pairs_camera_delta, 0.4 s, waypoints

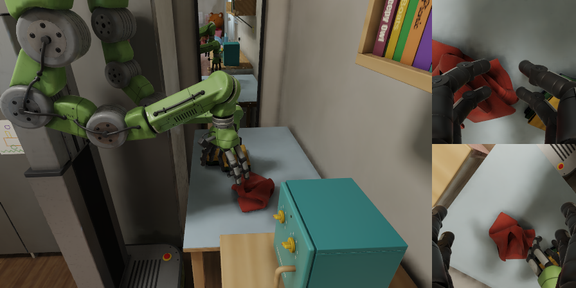R 24 76 786, 3 88 48, -72 -32 62, 126, tips 18 -74 147, 18 74 147, -18 74 147, -18 -74 147. L 56 104 1029, 2 88 48, -48 -41 78, 32, tips 18 24 147, 18 -24 146, -18 -24 146, -18 24 146. Base. Camera 1444, -2 -88 -48

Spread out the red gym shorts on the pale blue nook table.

R: position x=+0 y=+0 z=+0 rotation rx=-0.1 ry=+0.0 rz=+0.0 | L: position x=+7 y=+9 z=+9 rotation rx=+0.8 ry=+21.9 rz=+12.1 grip=+1 thumb thumb_x=+0 thumb_y=+0 thumb_z=+0 index index_x=+0 index_y=-1 index_z=+0 middle middle_x=+0 middle_y=-1 middle_z=+0 ring ring_x=+0 ring_y=+1 ring_z=+0 | base forward=+0 left=+0 turn_left=+0.0
